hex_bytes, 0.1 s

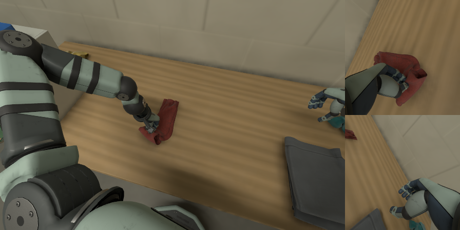R 439 398 294, 0 100 -1, 0 1 100, 36, tips 13 15 104, 18 63 106, 3 63 105, -11 64 102. L -94 600 340, -23 93 -28, -59 -36 -72, 0, tips 12 -38 101, 17 -49 105, 4 -48 104, -11 -43 102. Base. Head 26 54. Camera 651, 0 82 58, 100 0 0

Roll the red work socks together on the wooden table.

7FA8018038008008008E68008008008008008008008008008008008008007BF7F77B88077CAFE9800800800800800800800800800800800800800800800800800
